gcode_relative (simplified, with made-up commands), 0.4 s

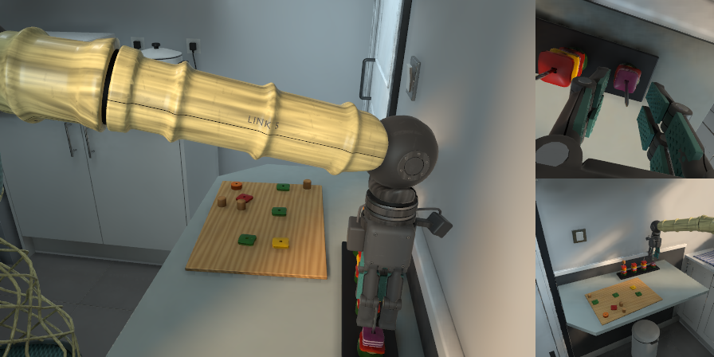R 891 -651 110, 0 1 -100, -37 -93 -1, 44. Camera 637 -1072 525, 20 88 -43, 98 -22 1

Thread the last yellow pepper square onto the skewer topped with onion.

G91 G1 X-9.5 Y50.8 Z54.8 A0.1 B-0.2 C1.0 S46.3
